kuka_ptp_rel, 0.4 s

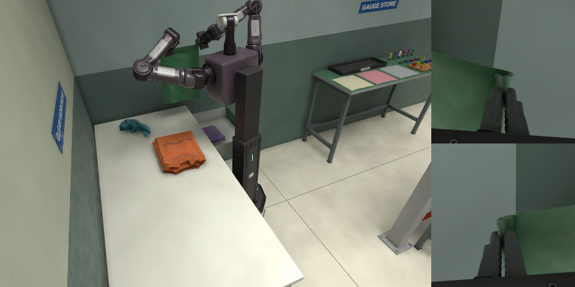R joints 166 15 -115 127 -74 1 114, 478 -79 1363, 87 -17 -46, -46 9 -89, 4. L joints 116 61 -74 129 -79 -19 57, 526 170 1362, 87 -18 -46, 46 -8 89, 4. Torso joints 825. Base. Camera -1081 1055 1921, 62 -51 -60, -65 -76 -3

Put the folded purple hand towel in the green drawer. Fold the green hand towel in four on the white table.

R: PTP_REL {A1 -8.23, A2 20.10, A3 1.21, A4 -2.09, A5 1.97, A6 -10.96, A7 -25.11}
R: GRIP(1.9)
L: PTP_REL {A1 18.00, A2 -17.36, A3 -16.71, A4 -6.27, A5 -4.18, A6 -0.14, A7 19.95}
L: GRIP(2.3)
